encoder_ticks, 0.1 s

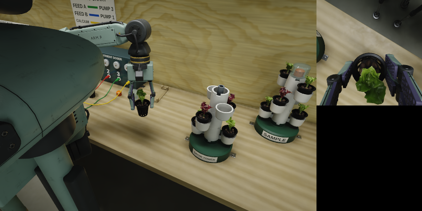R joints -54 110 61 127 -131 -98 -103, 500 -102 208, -13 -5 -99, -35 94 0, 55. Torso joints 599. Base. Camera -35 -355 606, 77 28 -57, 33 -94 -1
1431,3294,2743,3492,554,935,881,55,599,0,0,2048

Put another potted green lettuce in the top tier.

1513,3339,2725,3417,521,919,844,52,598,0,0,2048
